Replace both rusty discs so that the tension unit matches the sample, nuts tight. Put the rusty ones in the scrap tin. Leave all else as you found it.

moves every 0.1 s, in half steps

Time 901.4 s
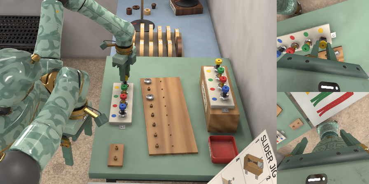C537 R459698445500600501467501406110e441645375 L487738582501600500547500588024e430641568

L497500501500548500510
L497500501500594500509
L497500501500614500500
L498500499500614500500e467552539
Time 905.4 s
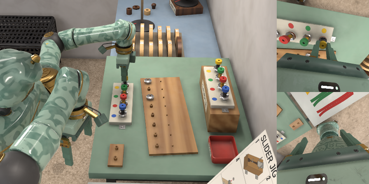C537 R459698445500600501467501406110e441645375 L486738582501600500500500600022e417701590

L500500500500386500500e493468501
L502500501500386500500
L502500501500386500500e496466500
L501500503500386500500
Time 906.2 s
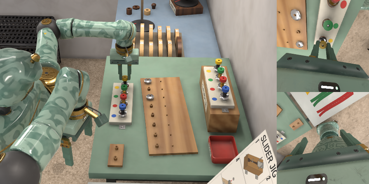C537 R459698445500600501467501406110e441645375 L486738582501600500400501492022e415686590

L499500502500384500500e498464495
L497500501500384500500
L497500501500386500500e499462493
L497500501500386500500
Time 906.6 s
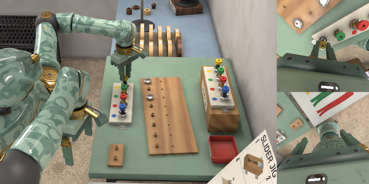C537 R459698445500600501467501406110e441645375 L487738582501600500439500421022e415678588

L496500500500384500500e501462489
L496502500499384502500
L496502500499386502500
L494502499499386502500e504456487
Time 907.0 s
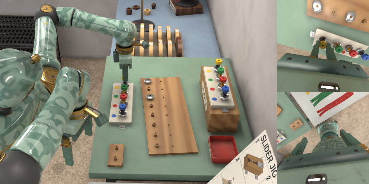C537 R459698445500600501467501406110e441645375 L487737583501600500518500402022e416669586

L494502499499386502500
L494502499499384502500e509456482
L495502497499384502500
L495502497499386502500
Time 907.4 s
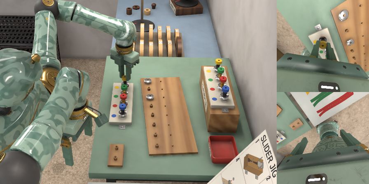C537 R459699445500600501467501406110e441645375 L487737583501600500585499447022e418660582

L495502497499386502500e519454476
L495502497499386502500
L495502497497386501500e521458475
L496502498497386501500e516470481
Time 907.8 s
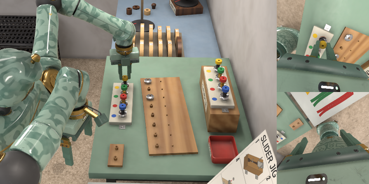C537 R459698445500600501467501406110e441645375 L487737583501600500596499527022e422650576

L497502496499386502500
L497502496499392502500e526464470
L498502499499422502500
L498502499499458502500
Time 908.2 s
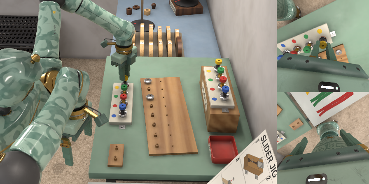C537 R459698445500600501467501406110e441645375 L486737583501600500554500584022e427644571

L498502499500482500500
hold
hold
L500500500500500500500
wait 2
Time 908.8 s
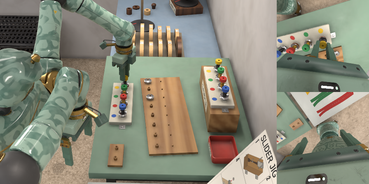C537 R459698445500600501467501406110e441645375 L486737583501600501547499588022e428642570

hold
L500500500500500500500
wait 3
L500500500498508499511
L498500499497548501500
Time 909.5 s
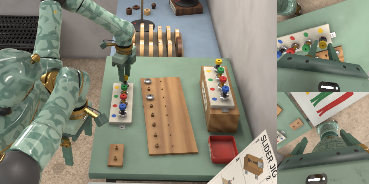C537 R459698445500600501467501406110e441645375 L486737583501600500552499586033e428642570

L498502499497590501500
L498502499500612500500
L500500500500614500500e471552537
L500498500500614500500
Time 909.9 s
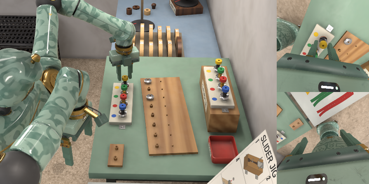C537 R459698445500600501467501406110e441645375 L486737582500600499597500523033e422651577

L500500500500614500500
L498500499500614500500e480550526
L498500499500614500500
L500500500500614500500e485550522
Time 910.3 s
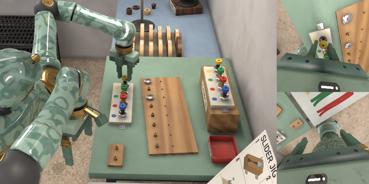C537 R459698445500600501467501406110e441645375 L486738583500600500583499444033e417662583

L500498500500614500500
L500498500500614500500e489546517
L498500499500614500500
L500500500500614500500e496544513
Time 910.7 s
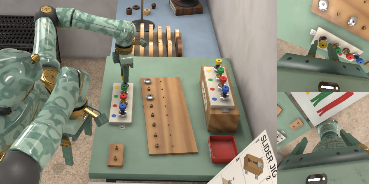C537 R459698445500600501467501406110e441645375 L486738583500600500514499401033e415671586

L500500500500614500500
L500500500500612500500e497542510
L498498499500614500500
L498498499500614500500e498540508
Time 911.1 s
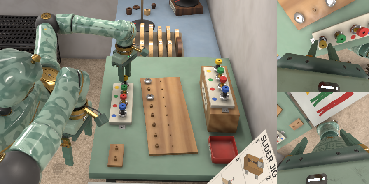C537 R459698445500600501467501406110e441645375 L486738582500600499436500423033e415680588

L500498500501614498500
L500500500501614498500e502538505
L498500499500614500500
L500500500500614500500e504538504
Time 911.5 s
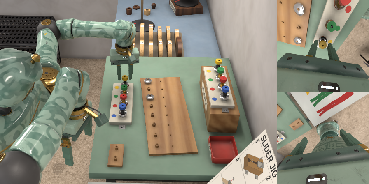C537 R459698445500600501467501406110e441645375 L486738582501600499400500495033e415688590

L499498502500614500500
L499498502500616500500e508538502
L498500499500614500500
L500500500501612498500e504536500
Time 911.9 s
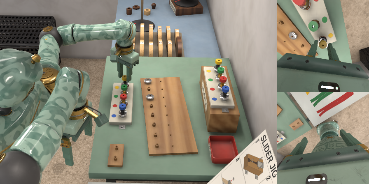C537 R459698445500600501467501406110e441645375 L486738582500600499429501570033e416695590

L498498499500614500500
L498498499500614500500e512534499
L500500500502614501500
L500500500500614500500
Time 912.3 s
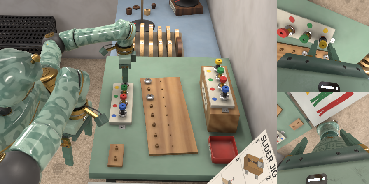C537 R459698445500600501467501406110e441645375 L486738582500600500504500600033e418702590

L497498501500614500500
L497498501500614500500
L499500502500608500500
L500500500500578500500e507520499
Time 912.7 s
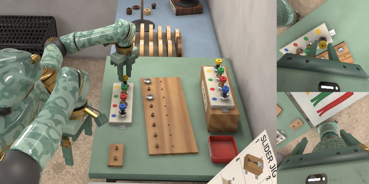C537 R459698445500600501467501406110e441645375 L486738583500600500574500568033e419707589

L498498499500534500477
L498498499500470500500
L500498500500416500500e496478503
L500498500500388500500
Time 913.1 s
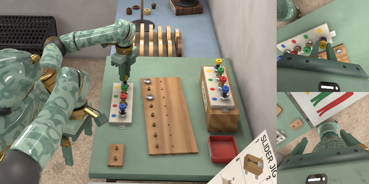C537 R459698445500600501467501406110e441645375 L486738582500600500550500586024e419706590

L500498500500384500500e492470503
L500498500500386500500
L500500500500386500500
L500500500500384500500e493464501
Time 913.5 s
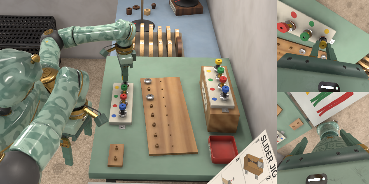C537 R459698445500600501467501406110e441645375 L486738582501600500470500595024e417699590

L500500500500384500500
L500500500500384500500e491468500
L499500502500384500500
L499500502500386500500e496466498
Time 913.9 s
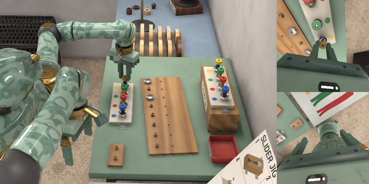C537 R459698445500600501467501406110e441645375 L486738582500600500409500542024e416692590

L499500502500386500500
L499500502500384500500e497466496
L499500502500384500500
L499500502500386500500e498464495
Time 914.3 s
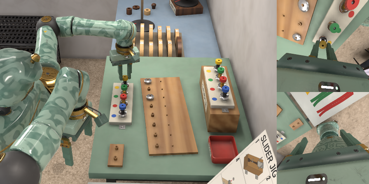C537 R459698445500600501467501406110e441645375 L487738582500600500408500461024e415684589

L499500502500386500500
L499500502500386500500e500462491
L497500501500384500500
L497500501500384500500e503462490
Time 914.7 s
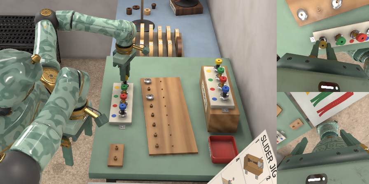C537 R459698445500600501467501406110e441645375 L487737583501600500467500406024e415676587

L497500501500386500500
L497500501499386502500e506458487
L497500501499386502500
L497500501499386502500e511456483
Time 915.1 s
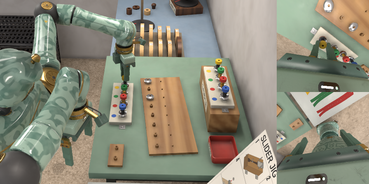C537 R459698445500600501467501406110e441645375 L487737583501600500547499412024e416667585

L497500501499386502500
L497500501499384502500e514454480
L497500501499386502500
L497500501499384502500
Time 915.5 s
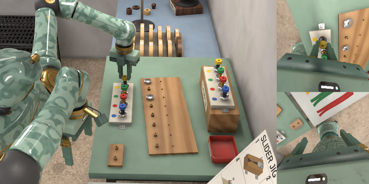C537 R459698445500600501467501406110e441645375 L487737583501600499597499475024e419657580

L497500501499384502500e523452471
L497498501499386502500e518466478
L497498501501386503500e517472479
L498498499502384501500
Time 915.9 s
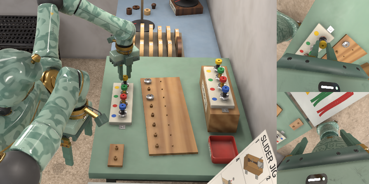C537 R459698445500600501467501406110e441645375 L487737583500600500584500555024e424649575

L498498499500392500500
L499498502500424500500
L499498502500458500500
L500498500500484500500
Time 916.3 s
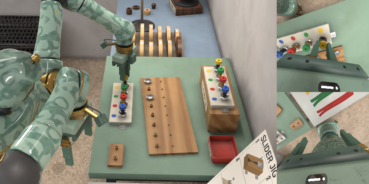C537 R459698445500600501467501406110e441645375 L487737583500600499548500587024e428642570

L500496500
hold
L497496501
hold
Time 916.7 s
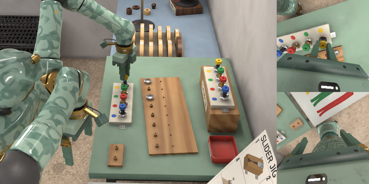C537 R459698445500600501467501406110e441645375 L486736583500600499548500588024e428642569

hold
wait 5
L497486501
L500476500500504500500
L508470493500522500500e487502503
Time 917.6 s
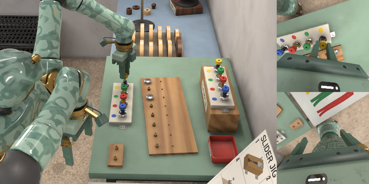C537 R459698445500600501467501406110e441645375 L486734583500600500549500587024e427641569

L518476482500546500500e491512513
L534484468500572500500e504526524
L547492459500592500500
L554500453499602497500
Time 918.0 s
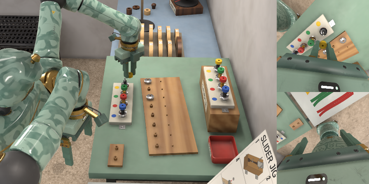C537 R459698445500600501467501406110e441645375 L493730577500600500584500555024e428646573

L556506450499604497500
L556510450498602499500e545560536
L556514450500602500500e553566533
L555518452501602498500e553570528
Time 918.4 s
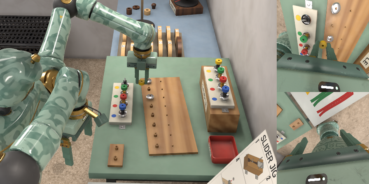C537 R459698445500600501467501406110e441645375 L505732567500600500598500482024e437658580

L553522452499602497500e556576523
L550526453498602499500e557586520
L547532459498602499500
L537536465501602498500
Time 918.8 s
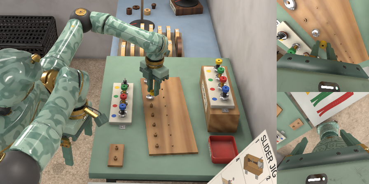C537 R459698445500600501467501406110e441645375 L516738557500600499560500420024e449675584

L526534475501598498500
L514526485501582498500
L505518494498562499500
L501508498500536500500
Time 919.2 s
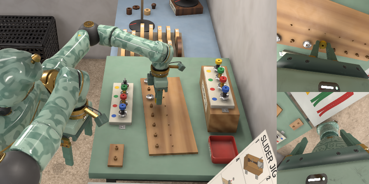C537 R459698445500600501467501406110e441645375 L520744554500600500504500400024e454687584

hold
hold
hold
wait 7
L499508502
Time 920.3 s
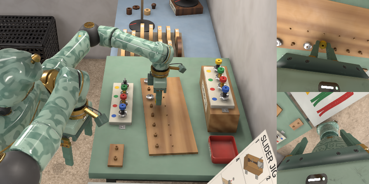C537 R459698445500600501467501406110e441645375 L520744553500600500498500400024e455688584

L499514502
L500516500
L498514499
L498510499
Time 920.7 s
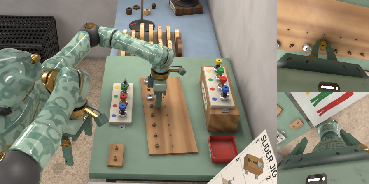C537 R459698445500600501467501406110e441645375 L520747554500600500498500400024e455688584

L498506499
L500504500
hold
hold
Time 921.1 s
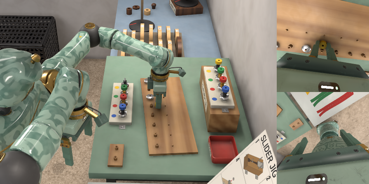C537 R459698445500600501467501406110e441645375 L520748554500600500498500400024e455689584

hold
hold
L498500499500500500518
hold
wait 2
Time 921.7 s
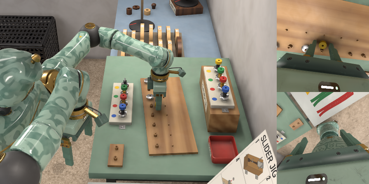C537 R459698445500600501467501406110e441645375 L520748554500600500498500400042e455688584

L500488500
L500472500
L492460507
L477454520e469446505
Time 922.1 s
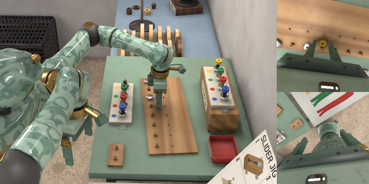C537 R459698445500600501467501406110e441645375 L520744554500600500498500400042e454686584

L460452536e449424504
L443454548e429418503
L431460557500502500500e418426499
L427464562e414442498
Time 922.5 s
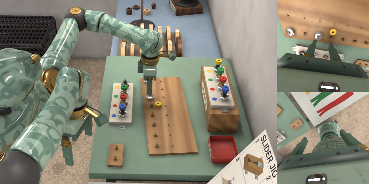C537 R459698445500600501467501406110e441645375 L509735563501600500498500400042e441670585

L426472564e413456495
L426480564e418468495
L427490562e423482493
L433502558e431492495
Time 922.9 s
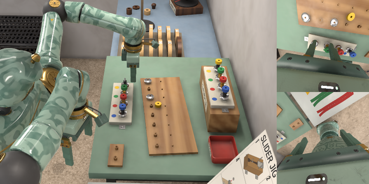C537 R459698445500600501467501406110e441645375 L493731576501600500498500400042e423663584

L450516542
L471520526502500501500
L488518510
L496508503
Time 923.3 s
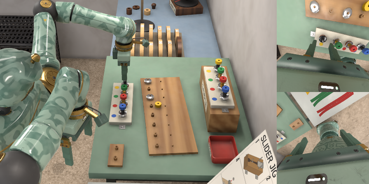C537 R459698445500600501467501406110e441645375 L486735583501600500498500400042e416664584

hold
hold
hold
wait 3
L500508500
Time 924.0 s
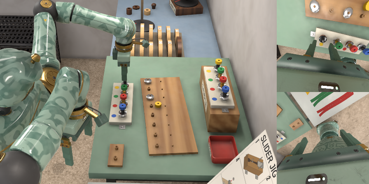C537 R459698445500600501467501406110e441645375 L486735583500600500498500400042e416664584

L500516500
L500524500
L500528500
L500526500
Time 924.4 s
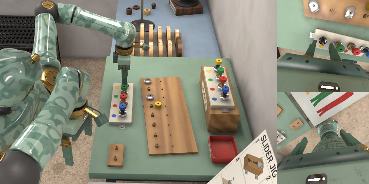C537 R459698445500600501467501406110e441645375 L486740583500600500498500400042e417666584

L500520500
L500512500
hold
L498500499
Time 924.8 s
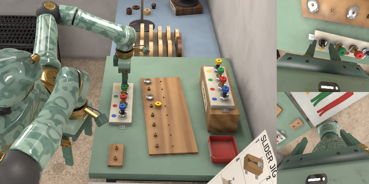C537 R459698445500600501467501406110e441645375 L487743583500600500498500400042e418667585

L498500499500500500466
hold
hold
hold
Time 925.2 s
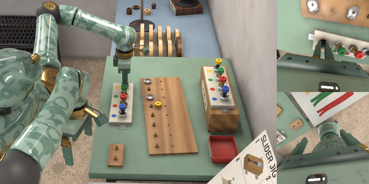C537 R459698445500600501467501406110e441645375 L487743583500600500498500400012e418667585

hold
hold
L500488500
L500472500e493496496
L498452499e489488495
